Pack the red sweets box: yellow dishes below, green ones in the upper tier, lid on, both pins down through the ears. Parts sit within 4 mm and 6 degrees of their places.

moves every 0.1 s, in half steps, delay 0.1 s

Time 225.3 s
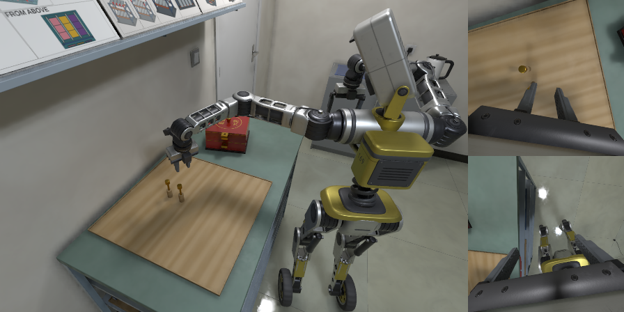C539 R622631492500600500600500493110e692588501 L448667433487597519582499557036e508612471

L484528461495500498500
L492516481
hold
hold
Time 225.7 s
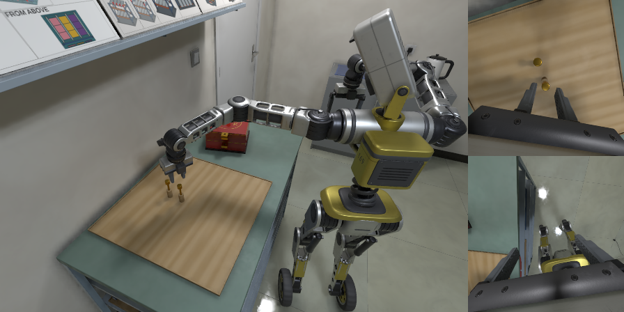C539 R622631492500600500600500493110e692588501 L446671427488598517582500557036e506613466

hold
L503516501
L506532499
L504542500
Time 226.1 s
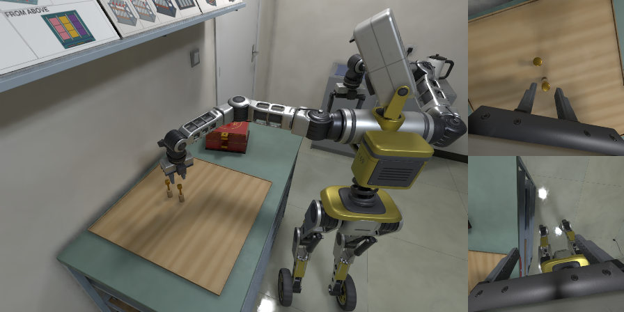C539 R622631492500600500600500493110e692588501 L446674427488598517582500557036e506613467

L502542499
L500534500
L500524500
L500514500
